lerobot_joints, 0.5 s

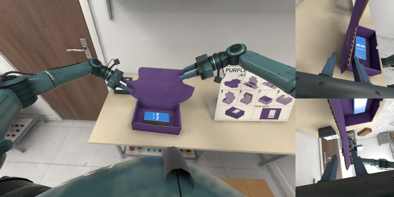R joints 82 31 -85 63 139 -64 102, 586 -56 270, -2 85 -53, -100 -6 -5, 33. L joints 72 45 -86 62 140 -64 -86, 569 193 162, 6 -81 -58, -99 -10 4, 37. Torso joints 454. Base. Head 11 46. Camera 108 15 583, 68 13 -72, 19 -98 0
{"right_j1.pos": 82.2, "right_j2.pos": 31.1, "right_j3.pos": -85.0, "right_j4.pos": 62.7, "right_j5.pos": 138.9, "right_j6.pos": -63.5, "right_j7.pos": 101.5, "right_grip.pos": 30, "left_j1.pos": 71.8, "left_j2.pos": 44.6, "left_j3.pos": -86.1, "left_j4.pos": 62.0, "left_j5.pos": 140.0, "left_j6.pos": -64.0, "left_j7.pos": -86.4, "left_grip.pos": 33, "t1.pos": 453.6, "forward.pos": 0.0, "left.pos": 0.0, "turn_left.pos": 0.0, "pan.pos": 10.7, "tilt.pos": 46.0}

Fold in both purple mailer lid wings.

{"right_j1.pos": 82.1, "right_j2.pos": 31.2, "right_j3.pos": -84.8, "right_j4.pos": 62.8, "right_j5.pos": 138.8, "right_j6.pos": -63.4, "right_j7.pos": 101.3, "right_grip.pos": 0, "left_j1.pos": 71.8, "left_j2.pos": 44.6, "left_j3.pos": -86.1, "left_j4.pos": 62.0, "left_j5.pos": 140.0, "left_j6.pos": -64.0, "left_j7.pos": -86.4, "left_grip.pos": 0, "t1.pos": 453.6, "forward.pos": 0.0, "left.pos": 0.0, "turn_left.pos": 0.0, "pan.pos": 10.7, "tilt.pos": 45.8}
